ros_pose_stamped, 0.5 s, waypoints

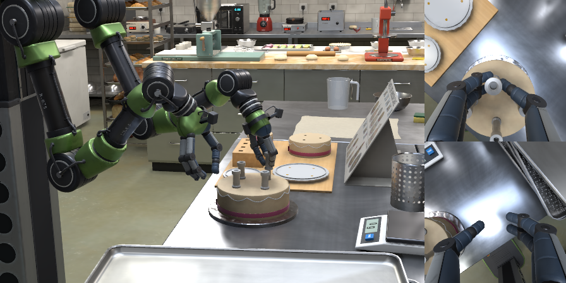R 520 -271 201, 30 -17 -94, -50 -87 0, 37, tips 0 -27 145, 12 27 146, -12 27 146. L 626 33 141, 22 23 -95, 60 -80 -5, 8, tips 0 13 145, 12 -12 147, -12 -12 147. Base. Camera 849 -1681 656, -21 94 -26, 98 21 -2
right_pose: {position: {x: 0.5202, y: -0.2714, z: 0.2014}, orientation: {x: 0.951, y: -0.254, z: 0.168, w: 0.045}}
right_gripper: {position: 0.0366}
right_thumb: {thumb_x: 0.0000, thumb_y: -0.0271, thumb_z: 0.1453}
right_index: {index_x: 0.0115, index_y: 0.0266, index_z: 0.1464}
right_middle: {middle_x: -0.0115, middle_y: 0.0266, middle_z: 0.1464}
left_pose: {position: {x: 0.6256, y: 0.0334, z: 0.1406}, orientation: {x: -0.937, y: -0.311, z: -0.144, w: 0.074}}
left_gripper: {position: 0.0080}
left_thumb: {thumb_x: 0.0000, thumb_y: 0.0134, thumb_z: 0.1453}
left_index: {index_x: 0.0115, index_y: -0.0117, index_z: 0.1468}
left_middle: {middle_x: -0.0115, middle_y: -0.0117, middle_z: 0.1465}
base: {forward: 0.0000, left: 0.0000, turn_left: 0.000}

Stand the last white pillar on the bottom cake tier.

right_pose: {position: {x: 0.5201, y: -0.2713, z: 0.2015}, orientation: {x: 0.951, y: -0.254, z: 0.168, w: 0.046}}
right_thumb: {thumb_x: 0.0000, thumb_y: -0.0274, thumb_z: 0.1454}
right_index: {index_x: 0.0115, index_y: 0.0261, index_z: 0.1470}
right_middle: {middle_x: -0.0115, middle_y: 0.0261, middle_z: 0.1470}
left_pose: {position: {x: 0.6247, y: 0.0332, z: 0.1261}, orientation: {x: -0.937, y: -0.311, z: -0.144, w: 0.074}}
left_gripper: {position: 0.0000}
left_thumb: {thumb_x: 0.0000, thumb_y: 0.0043, thumb_z: 0.1417}
left_index: {index_x: 0.0115, index_y: -0.0031, index_z: 0.1433}
left_middle: {middle_x: -0.0115, middle_y: -0.0049, middle_z: 0.1438}
base: {forward: 0.0000, left: 0.0001, turn_left: 0.000}
